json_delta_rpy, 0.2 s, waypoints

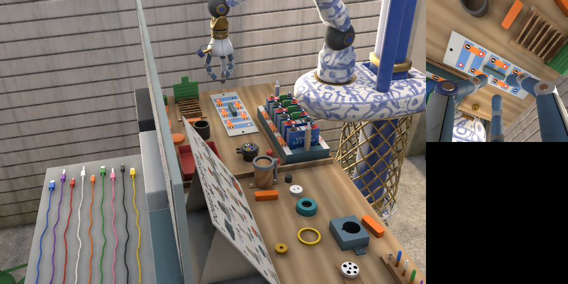R 528 65 165, 1 0 -100, 2 -100 0, 34, tips 0 -25 146, 21 13 146, -21 12 146. Base. Camera 785 1513 838, -12 -83 -54, -98 18 -5

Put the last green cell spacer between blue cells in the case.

{"arm": {"position": {"x": 39.9, "y": -48.7, "z": -1.3}, "rotation": {"roll": -0.1, "pitch": -0.1, "yaw": 0.0}, "thumb": {"thumb_x": 0.0, "thumb_y": -0.1, "thumb_z": 0.0}, "index": {"index_x": 0.1, "index_y": 0.0, "index_z": -0.1}, "middle": {"middle_x": -0.2, "middle_y": 0.0, "middle_z": 0.0}}, "base": {"forward": -0.1, "left": -0.1, "turn_left": 0.0}}
